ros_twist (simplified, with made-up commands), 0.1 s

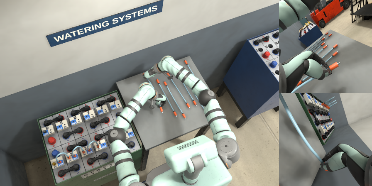R 690 -126 944, 33 2 -94, 5 100 4, 0, tips 10 32 105, 14 48 107, 6 38 53. L 488 -116 935, -18 11 -98, 3 99 11, 0, tips 14 -33 104, 14 -49 105, 6 -38 53. Base. Camera -20 292 2394, 39 -21 -90, -43 -90 2

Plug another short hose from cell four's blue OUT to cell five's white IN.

right_twist: {linear: {x: -0.048, y: -0.020, z: 0.149}, angular: {x: 0.02, y: 0.46, z: -0.36}}
right_gripper: {position: 0.000}
right_thumb: {thumb_x: 0.006, thumb_y: 0.023, thumb_z: -0.015}
right_index: {index_x: 0.006, index_y: -0.021, index_z: -0.020}
right_middle: {middle_x: 0.000, middle_y: 0.000, middle_z: 0.000}
left_twist: {linear: {x: -0.037, y: 0.046, z: 0.154}, angular: {x: 0.31, y: -0.52, z: -0.27}}
left_gripper: {position: 0.000}
left_thumb: {thumb_x: 0.007, thumb_y: -0.036, thumb_z: -0.040}
left_index: {index_x: 0.013, index_y: 0.030, index_z: -0.040}
left_middle: {middle_x: 0.000, middle_y: 0.000, middle_z: 0.000}
cmd_vel: {linear: {x: 0.000, y: 0.000}, angular: {z: 0.00}}
